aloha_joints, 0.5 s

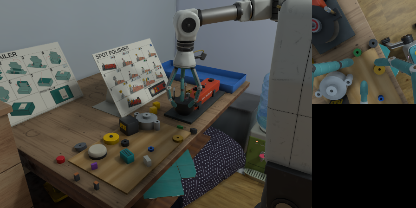R joints 95 71 -101 113 -93 82 99, 430 -301 879, 0 0 -100, -55 83 0, 49, tips 0 -31 200, 27 15 199, -27 16 199. Torso joints 336. Base. Camera -3 468 1297, 53 -73 -44, -81 -59 0
[1.660, 1.237, -1.758, 1.972, -1.625, 1.435, 1.726, 0.28, 0.000, -0.031, 0.200, 0.027, 0.015, 0.199, -0.027, 0.016, 0.199, 0.336, 0.000, 0.000, 0.000]

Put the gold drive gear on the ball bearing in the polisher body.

[1.548, 1.093, -1.857, 2.029, -1.768, 1.273, 1.936, 0.28, 0.000, -0.031, 0.200, 0.026, 0.015, 0.199, -0.027, 0.016, 0.199, 0.335, 0.000, 0.000, 0.000]
